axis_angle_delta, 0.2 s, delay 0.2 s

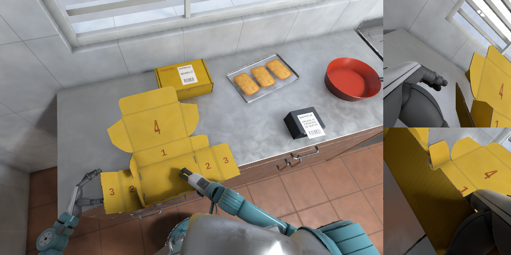R 314 -19 901, 19 16 -97, 83 50 25, 96, tips 16 -8 123, 21 106 124, 4 107 125. L 384 309 972, 24 -96 -16, -97 -25 3, 96, tips 13 13 122, 21 -105 125, 4 -107 125. Base. Camera 147 39 1777, 43 -13 -89, -26 -97 1

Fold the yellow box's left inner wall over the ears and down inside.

right position: -0.3 -0.3 -1.5; rotation: -0.35 0.94 0.01 4.3; gripper: 8.4; thumb: 0.0 0.0 0.0; index: 0.0 0.0 0.0; middle: 0.0 -2.4 0.2
left position: 2.4 -3.3 1.2; rotation: -0.20 0.73 -0.66 14.2; thumb: 0.3 -0.2 0.1; index: 0.0 -0.1 -0.1; middle: 0.0 0.0 0.1
base: 0.0 0.0 0.0
